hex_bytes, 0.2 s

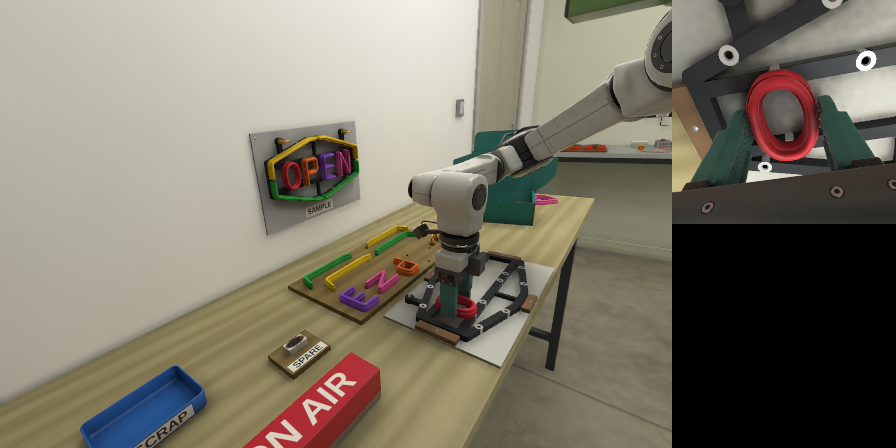R 208 376 537, 0 100 0, 69 0 73, 58. Base. Camera 396, -3 33 94, 100 9 0

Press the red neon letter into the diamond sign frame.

8018017A78008008007E6800800800
